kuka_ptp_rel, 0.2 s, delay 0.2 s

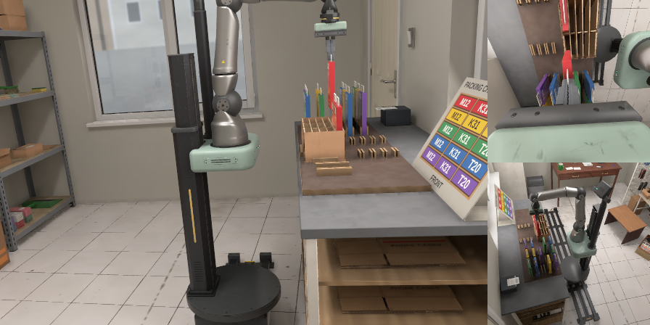R joints 10 0 6 97 0 83 86, 441 -22 1197, 0 0 -100, -100 -1 0, 1. Torso joints 497. Base. Camera 317 -1680 1251, -13 96 -25, 99 12 -7

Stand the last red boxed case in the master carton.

PTP_REL {A1 0.89, A2 0.26, A3 -0.91, A4 0.64, A5 0.00, A6 -0.91, A7 -1.80}
GRIP(0.0)
